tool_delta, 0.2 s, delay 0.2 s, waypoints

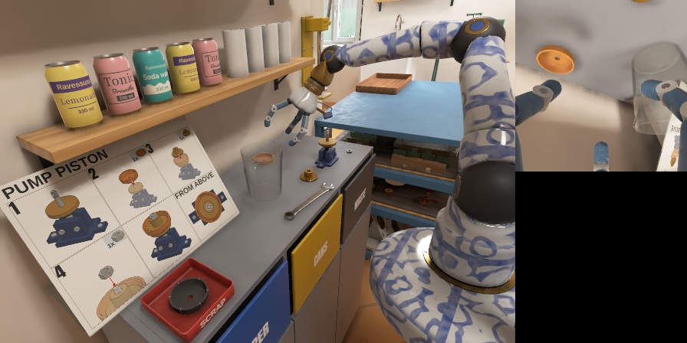R 52 339 877, -59 81 -1, -38 -29 -88, 94, tips 0 -55 147, 48 28 147, -48 28 147. Base. Camera 485, -4 48 88, 100 8 0

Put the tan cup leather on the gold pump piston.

R470434568501501499501t500500500i500500500m500500500 B500500500
